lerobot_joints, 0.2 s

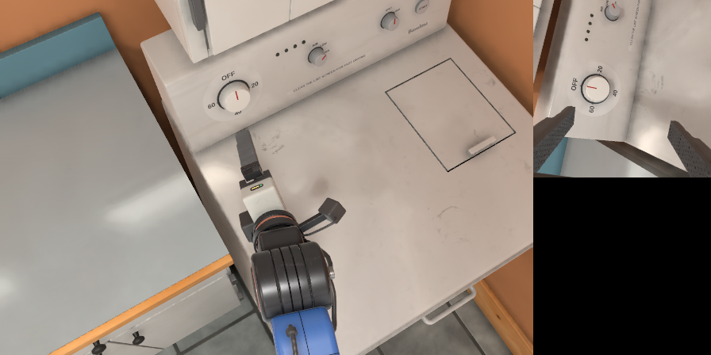R joints 18 -19 104 0 41 -104, 801 -245 173, 77 -25 -59, -62 -5 -79, 120. Camera 525 -107 894, 33 -18 -93, -50 -87 0
{"j1.pos": 18.2, "j2.pos": -19.1, "j3.pos": 103.5, "j4.pos": -0.1, "j5.pos": 41.5, "j6.pos": -103.8, "grip.pos": 94}

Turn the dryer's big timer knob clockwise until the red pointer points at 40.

{"j1.pos": 23.3, "j2.pos": -17.0, "j3.pos": 105.9, "j4.pos": 17.3, "j5.pos": 34.0, "j6.pos": -113.9, "grip.pos": 71}
